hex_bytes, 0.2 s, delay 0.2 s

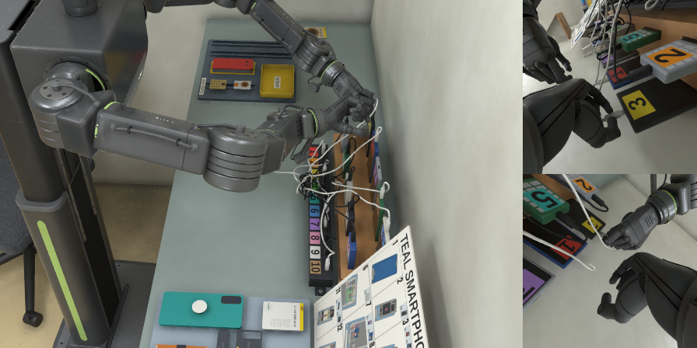R 240 876 1023, 97 14 -22, 22 0 98, 9, tips 14 24 90, 15 55 91, 5 36 63, -8 34 56, -18 33 50. L 273 931 1142, 91 41 -7, 5 4 100, 2, tips 14 -28 91, 15 -48 93, 5 -37 54, -9 -36 48, -19 -35 43. Base. Camera 1109, 0 71 71, 100 0 0

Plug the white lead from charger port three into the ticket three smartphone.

800800800800800800E528008008008008008008008008008008008008008008008047FE7FC80286A81AFFF800800800800800800800800800800800800800800800800800800
